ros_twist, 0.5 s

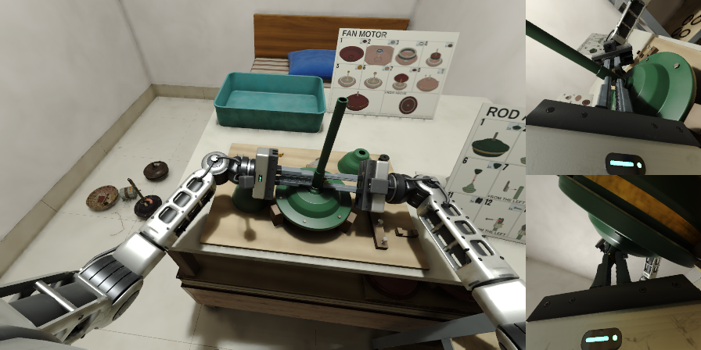R 453 -89 130, -1 100 3, -76 1 -65, 10. L 452 -42 132, 7 -100 -7, -37 4 -93, 9. Base. Head 8 49. Camera 117 12 512, 65 10 -75, 15 -99 0

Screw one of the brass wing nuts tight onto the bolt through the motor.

right_twist: {linear: {x: 0.000, y: 0.000, z: -0.001}, angular: {x: 0.00, y: 0.13, z: 0.00}}
right_gripper: {position: 0.000}
left_twist: {linear: {x: 0.000, y: 0.002, z: 0.000}, angular: {x: 0.03, y: -0.27, z: -0.02}}
left_gripper: {position: 0.000}
cmd_vel: {linear: {x: 0.000, y: 0.000}, angular: {z: 0.000}}
head: {pan: 0.00, tilt: 0.00}
